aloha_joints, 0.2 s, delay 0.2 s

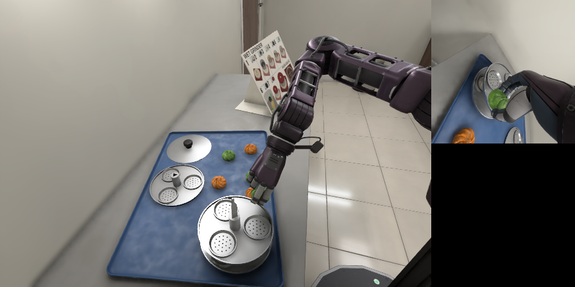R joints 104 61 -112 131 65 -41 8, 439 -113 110, 31 -9 -95, 37 93 3, 34, tips 12 15 104, 20 63 105, 5 61 105, -8 35 47, -18 35 43. Torso joints 610. Base. Camera 486 258 555, 10 -79 -61, -99 -6 -9
[1.815, 1.057, -1.950, 2.289, 1.126, -0.719, 0.145, 0.42, 0.012, 0.015, 0.104, 0.020, 0.063, 0.105, 0.005, 0.061, 0.105, -0.008, 0.035, 0.047, -0.018, 0.035, 0.043, 0.610, 0.000, 0.000, 0.000]

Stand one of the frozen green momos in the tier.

[1.736, 0.848, -1.883, 2.224, 1.022, -0.752, 0.309, 0.24, 0.013, 0.024, 0.103, 0.020, 0.058, 0.104, 0.005, 0.057, 0.104, -0.009, 0.036, 0.047, -0.018, 0.035, 0.043, 0.610, 0.000, 0.000, 0.000]
